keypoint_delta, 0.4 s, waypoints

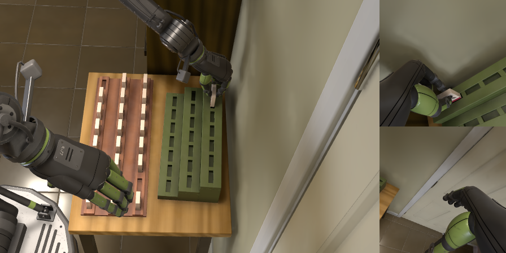R -115 746 370, 0 100 0, 99 0 -13, 96, tips 15 -12 123, 21 106 124, 4 106 125, -13 107 122, -28 104 102. L 131 1098 834, 2 100 0, -100 2 2, 0, tips 15 -35 124, 17 -56 126, 6 -45 63, -10 -43 56, -22 -41 51. Base. Camera 1235, 5 83 55, 100 -6 0

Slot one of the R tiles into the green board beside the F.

R500500499 L501508500498500499506500501t501491497i501509497m500500501r500501501l501501500 B500501500
